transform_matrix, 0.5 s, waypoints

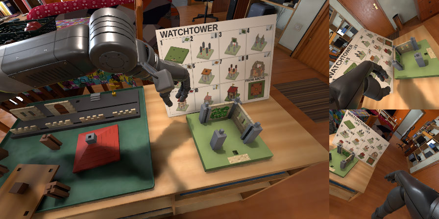R 429 -432 307, 0 0 -100, 98 22 0, 96, tips 15 -12 123, 21 106 124, 4 106 125, -13 107 122, -28 104 102. L 533 50 146, 7 -1 -100, -73 68 -6, 21, tips 15 -29 124, 24 -65 126, 6 -65 126, -10 -40 66, -21 -40 59. Base. Camera 250 15 421, 65 16 -74, 17 -98 -6
right matrix: -0.221 0.975 0.000 0.429 0.975 0.221 0.001 -0.432 0.001 0.000 -1.000 0.307; gripper: 0.096; thumb: 0.015 -0.012 0.123; index: 0.021 0.106 0.124; middle: 0.004 0.106 0.125; ring: -0.013 0.107 0.122; little: -0.028 0.104 0.102
left matrix: -0.683 -0.727 0.067 0.533 -0.730 0.684 -0.015 0.050 -0.035 -0.059 -0.998 0.146; gripper: 0.021; thumb: 0.015 -0.029 0.124; index: 0.024 -0.065 0.126; middle: 0.006 -0.065 0.126; ring: -0.010 -0.040 0.066; little: -0.021 -0.040 0.059
base: 0.000 0.000 0.000

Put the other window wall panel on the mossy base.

right matrix: -0.220 0.975 0.000 0.429 0.975 0.220 0.000 -0.432 0.000 0.000 -1.000 0.307
left matrix: -0.357 -0.934 0.036 0.519 -0.934 0.357 -0.003 0.249 -0.010 -0.035 -0.999 0.135; middle: 0.006 -0.065 0.125; ring: -0.010 -0.040 0.065
